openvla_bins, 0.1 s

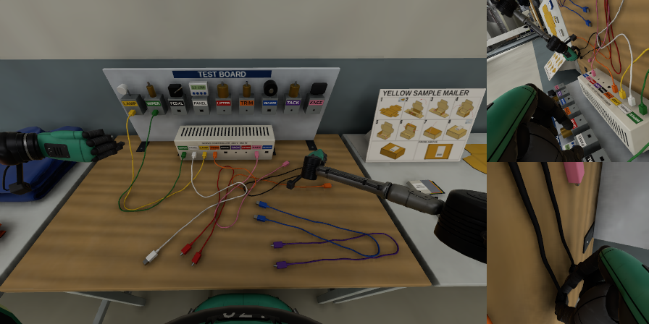R 334 29 729, 78 36 52, -18 -66 73, 2, tips 15 35 123, 17 59 125, 6 44 70, -10 40 62, -21 39 56. L -366 -55 493, 29 -39 88, -94 -29 18, 12, tips 16 -28 124, 15 -66 125, 7 -43 74, -10 -40 66, -22 -39 59. Base. Head 0 43. Camera 565, 0 -69 -73

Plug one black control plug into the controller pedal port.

128 125 125 128 128 128 0 128 126 129 127 130 129 128 128 128 128 128 128 128 128 128 128 128 128 128 128 128 32 128 128 128 128 128 128 128 128 128 128 128 128 128 128 128 128 128 128 128 128
